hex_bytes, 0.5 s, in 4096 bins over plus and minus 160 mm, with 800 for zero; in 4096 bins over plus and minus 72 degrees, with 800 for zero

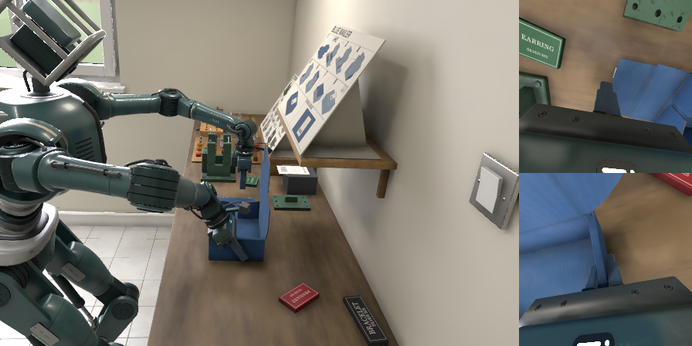R -2 666 968, 54 84 3, 5 1 -100, 9. L -19 641 1355, -1 100 -1, 6 0 -100, 0. Base. Camera 1487, 3 40 92, 100 -7 0

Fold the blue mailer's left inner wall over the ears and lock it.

800800800800800800F0685B8289CC800800800FFF800800800
